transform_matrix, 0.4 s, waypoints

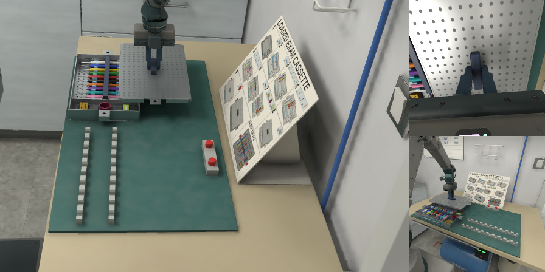R 602 190 99, 2 -1 -100, 100 -2 2, 16. Base. Camera 492 -1229 949, 16 78 -61, 99 -12 10
matrix: 0.019 1.000 0.021 0.602 1.000 -0.019 -0.006 0.190 -0.006 0.021 -1.000 0.099; gripper: 0.016
base: 0.000 0.000 0.000

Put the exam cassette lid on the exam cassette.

matrix: 0.021 0.999 0.033 0.504 1.000 -0.020 -0.017 0.188 -0.017 0.033 -0.999 0.100; gripper: 0.000
